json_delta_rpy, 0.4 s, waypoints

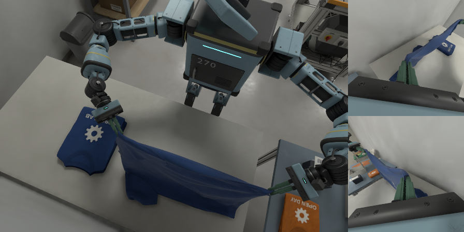R 579 -266 386, 58 77 -25, 80 -60 1, 3. L 576 338 410, 53 -65 -54, -78 -62 -2, 2. Base. Camera 774 13 1159, -41 -12 -91, -37 93 4

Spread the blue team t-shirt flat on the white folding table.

{"right": {"position": {"x": -76.8, "y": -1.3, "z": -73.2}, "rotation": {"roll": -2.4, "pitch": 1.9, "yaw": 9.9}, "grip": 0.05}, "left": {"position": {"x": -77.3, "y": -0.6, "z": -75.6}, "rotation": {"roll": 4.3, "pitch": 4.3, "yaw": -9.3}, "grip": 0.00}, "base": {"forward": 0.7, "left": 0.0, "turn_left": 0.0}}
